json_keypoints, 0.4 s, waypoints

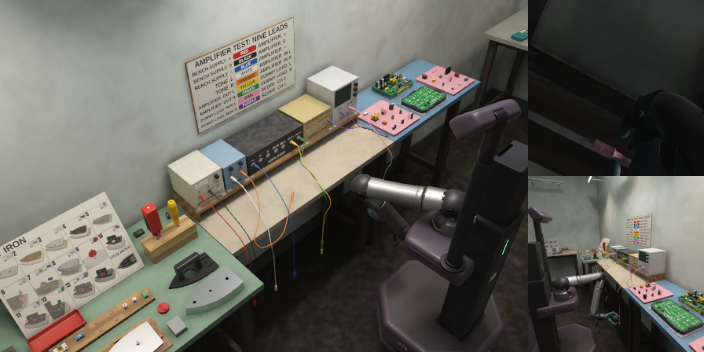R 464 -125 445, 57 -79 -22, 81 58 0, 15, tips 17 26 106, 17 68 107, 7 44 74, -10 40 65, -21 39 59. Base. Camera -496 1310 2113, 60 -46 -65, -65 -76 -6
{"arm": {"points": [395.8, -29.7, 471.6, 450.0, -134.8, 444.9, 478.1, -114.6, 444.9], "thumb": [17.1, 26.0, 106.0], "index": [17.3, 67.6, 106.9], "middle": [6.6, 43.6, 73.5], "ring": [-9.8, 40.4, 65.4], "little": [-21.1, 39.3, 58.9]}, "base": [0.0, 0.0, 0.000]}

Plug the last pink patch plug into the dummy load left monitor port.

{"arm": {"points": [406.8, -42.3, 466.6, 462.7, -146.2, 439.9, 487.5, -128.3, 439.9], "thumb": [17.1, 27.3, 105.5], "index": [17.3, 65.5, 106.9], "middle": [6.7, 43.6, 74.0], "ring": [-9.9, 40.4, 65.5], "little": [-21.6, 39.3, 59.6]}, "base": [-0.2, -0.2, 0.000]}
